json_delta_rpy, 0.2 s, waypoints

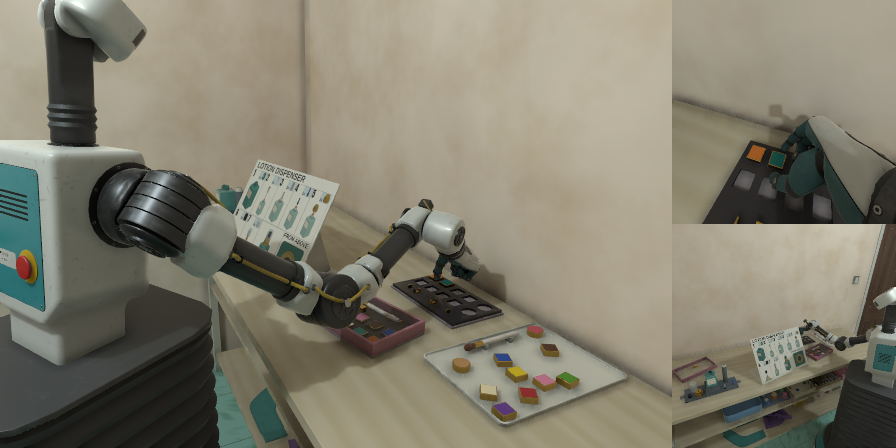R 718 -365 49, 28 43 -86, 84 -54 0, 22, tips 15 21 124, 15 73 126, 6 43 73, -10 40 66, -21 39 59. Base. Camera -386 -730 534, 81 51 -30, 53 -85 1

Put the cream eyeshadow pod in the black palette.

{"arm": {"position": {"x": -33.5, "y": 2.3, "z": 13.5}, "rotation": {"roll": -0.6, "pitch": 0.3, "yaw": -3.1}, "grip": 0.21, "thumb": {"thumb_x": 0.2, "thumb_y": 1.7, "thumb_z": -0.2}, "index": {"index_x": -0.1, "index_y": -0.8, "index_z": 0.0}, "middle": {"middle_x": -0.5, "middle_y": 0.2, "middle_z": 0.5}, "ring": {"ring_x": 0.0, "ring_y": 0.1, "ring_z": 0.3}, "little": {"little_x": 0.2, "little_y": -0.1, "little_z": 0.1}}, "base": {"forward": 0.0, "left": 0.1, "turn_left": 0.0}}
